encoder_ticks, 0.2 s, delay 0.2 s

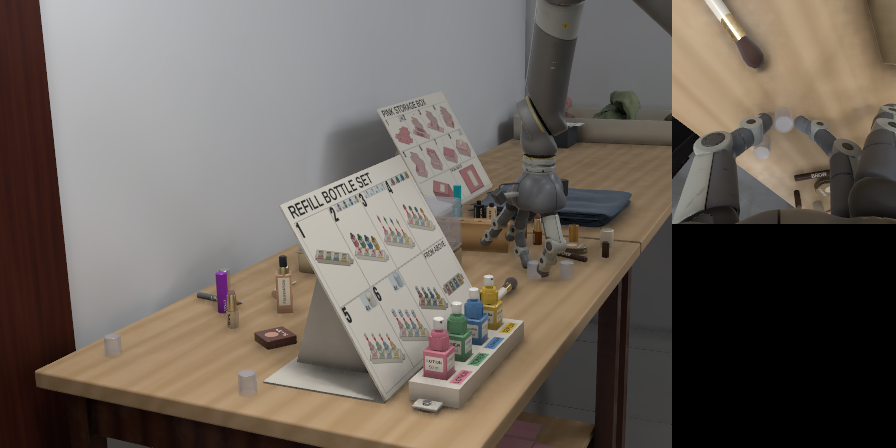R joints -29 42 -47 130 53 36 -37, 464 -93 34, 4 -3 -100, 79 -62 5, 29, tips 0 -28 176, 30 122 160, 0 24 178, -30 124 158. Torso joints 748. Base. Camera -19 1629 543, 45 -86 -24, -89 -46 -3
1712,2521,1519,3523,2648,2462,1629,29,0,-28,176,30,122,160,0,24,178,-30,124,158,748,0,0,2048

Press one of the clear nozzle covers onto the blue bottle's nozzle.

1717,2522,1525,3524,2658,2456,1624,8,0,-25,176,30,125,157,0,20,178,-30,125,157,748,0,0,2048
